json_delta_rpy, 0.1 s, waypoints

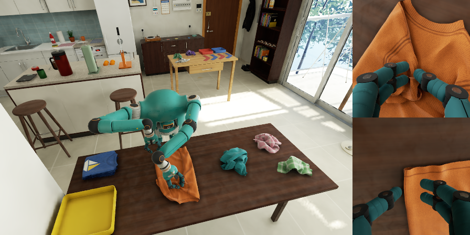R 370 -125 64, 0 8 -100, 0 100 8, 27, tips 0 -23 145, 12 21 147, -12 21 146. L 649 -12 31, 20 41 -89, 45 -85 -29, 7, tips 0 12 145, 12 -11 147, -12 -12 147. Base. Camera 1272 -115 959, -81 14 -58, 20 98 -5

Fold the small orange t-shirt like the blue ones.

{"right": {"position": {"x": -0.1, "y": 0.4, "z": 0.9}, "thumb": {"thumb_x": 0.0, "thumb_y": -0.1, "thumb_z": 0.0}, "index": {"index_x": 0.0, "index_y": 0.6, "index_z": -0.1}, "middle": {"middle_x": 0.0, "middle_y": 0.1, "middle_z": -0.1}}, "left": {"rotation": {"roll": 0.1, "pitch": 0.5, "yaw": -0.7}, "grip": 0.00, "thumb": {"thumb_x": 0.0, "thumb_y": -6.5, "thumb_z": 0.0}, "index": {"index_x": 0.0, "index_y": 7.7, "index_z": 0.0}, "middle": {"middle_x": 0.0, "middle_y": 7.6, "middle_z": 0.1}}, "base": {"forward": 0.1, "left": 0.1, "turn_left": 0.0}}
